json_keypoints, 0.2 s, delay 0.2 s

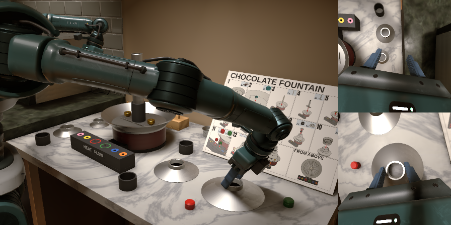R 515 -375 42, -9 46 -88, 98 18 -1, 52. L 400 362 212, -43 0 -90, -1 100 0, 70. Base. Camera -63 -882 487, 55 77 -32, 81 -58 1
{"right": {"points": [525.9, -430.5, 148.4, 479.4, -381.9, 42.6, 550.6, -368.7, 42.2]}, "left": {"points": [451.4, 362.9, 320.6, 399.7, 407.2, 212.1, 400.4, 317.5, 212.2]}, "base": [0.0, 0.0, 0.000]}

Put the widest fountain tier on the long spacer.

{"right": {"points": [524.1, -422.6, 178.0, 482.5, -373.1, 72.2, 544.1, -361.7, 71.8]}}
